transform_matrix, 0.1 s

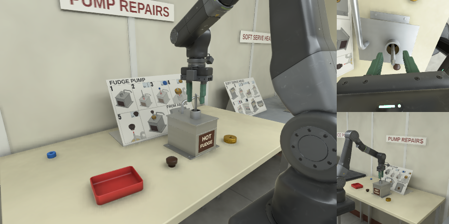R 512 -88 203, 0 0 -100, -95 -31 0, 44. Base. Camera -54 421 373, 80 -54 -28, -56 -83 -1
matrix: 0.307 -0.952 -0.002 0.512 -0.952 -0.307 0.001 -0.088 -0.002 0.002 -1.000 0.203; gripper: 0.044
base: 0.000 0.000 0.000

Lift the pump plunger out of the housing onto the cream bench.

matrix: 0.307 -0.952 -0.002 0.512 -0.952 -0.307 0.001 -0.088 -0.002 0.002 -1.000 0.202; gripper: 0.004
